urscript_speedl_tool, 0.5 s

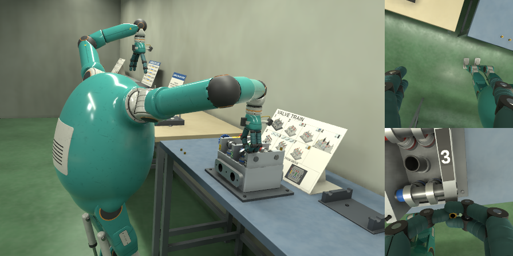R 240 368 1168, 0 100 0, 33 0 -94, 0, tips 0 -8 129, 12 2 129, -12 3 129. L -288 145 1840, 0 100 0, 61 0 -79, 126, tips 0 75 145, 12 -74 147, -12 -74 147. Base. Camera 1400, 2 24 97, 100 -7 0

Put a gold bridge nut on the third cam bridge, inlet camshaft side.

speedl(in_tool([0.003, 0.000, 0.000, 0.00, -0.01, 0.63]), a=5) # right
rq_move(229) # right
set_thumb([0.000, -0.024, 0.007]) # right
set_index([0.000, 0.029, 0.005]) # right
set_middle([0.000, 0.028, 0.005]) # right
speedl(in_tool([0.000, 0.000, 0.000, 0.00, 0.00, 0.00]), a=5) # left
rq_move(0) # left
set_thumb([0.000, 0.000, 0.000]) # left
set_index([0.000, 0.000, 0.000]) # left
set_middle([0.000, 0.000, 0.000]) # left
set_base([0.000, 0.000, 0.000])
